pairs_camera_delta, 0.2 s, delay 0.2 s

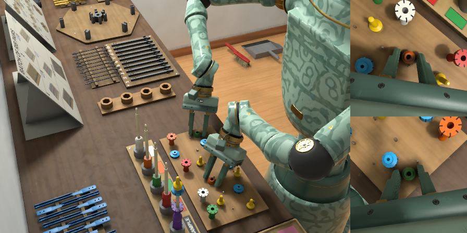R 73 50 1337, -10 97 21, -98 -14 15, 33. L 110 181 1188, -34 89 30, -73 -45 51, 33. Base. Camera 1706, 0 -75 -66

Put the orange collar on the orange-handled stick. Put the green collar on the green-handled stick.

R: position x=+1 y=+0 z=+0 rotation rx=+0.0 ry=-0.4 rz=-0.4 grip=-19 | L: position x=+0 y=+0 z=+0 grip=-18 | base forward=+0 left=+0 turn_left=+0.0
